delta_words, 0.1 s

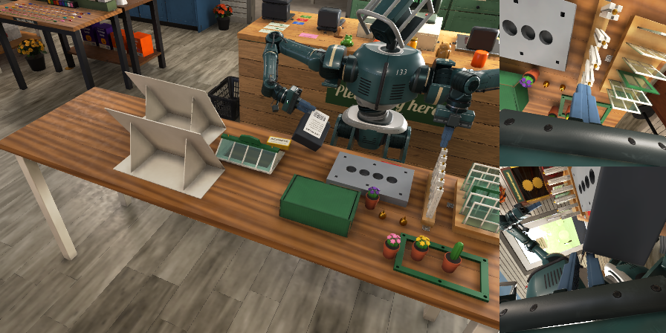R 259 792 1392, 86 28 -44, -22 96 17, 13. L 652 720 1043, -7 98 -16, 91 0 -41, 0. Base. Camera 960, 0 62 79, 100 0 0

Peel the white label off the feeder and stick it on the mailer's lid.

R left 1 up 15 tipnear 3 close 13 L right 1 tipaway 0
